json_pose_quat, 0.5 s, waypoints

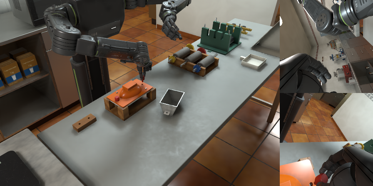R 401 9 119, 0 -1 -100, -64 76 0, 14, tips 13 25 104, 20 51 105, 5 52 105, -9 36 47, -18 35 42. L 521 111 322, 92 -5 -40, -8 95 -31, 25, tips 13 -20 104, 18 -59 105, 4 -58 106, -10 -59 102, -23 -60 92. Base. Camera 1179 -634 761, -63 50 -59, 65 76 -4
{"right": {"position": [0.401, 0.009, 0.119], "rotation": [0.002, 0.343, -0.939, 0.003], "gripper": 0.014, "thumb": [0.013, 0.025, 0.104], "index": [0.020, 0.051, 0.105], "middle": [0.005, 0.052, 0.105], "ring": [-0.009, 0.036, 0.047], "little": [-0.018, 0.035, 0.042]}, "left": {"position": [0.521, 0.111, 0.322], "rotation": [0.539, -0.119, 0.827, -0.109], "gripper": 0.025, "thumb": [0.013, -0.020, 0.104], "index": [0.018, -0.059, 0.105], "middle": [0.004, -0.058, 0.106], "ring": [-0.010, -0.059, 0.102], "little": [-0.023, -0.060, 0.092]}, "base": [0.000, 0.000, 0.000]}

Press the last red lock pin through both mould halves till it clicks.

{"right": {"position": [0.401, 0.007, 0.113], "rotation": [0.000, 0.343, -0.939, 0.002], "gripper": 0.000, "thumb": [0.014, 0.039, 0.100], "index": [0.019, 0.044, 0.103], "middle": [0.004, 0.046, 0.103], "little": [-0.018, 0.034, 0.043]}, "left": {"position": [0.522, 0.111, 0.322], "gripper": 0.026, "thumb": [0.013, -0.020, 0.105]}}
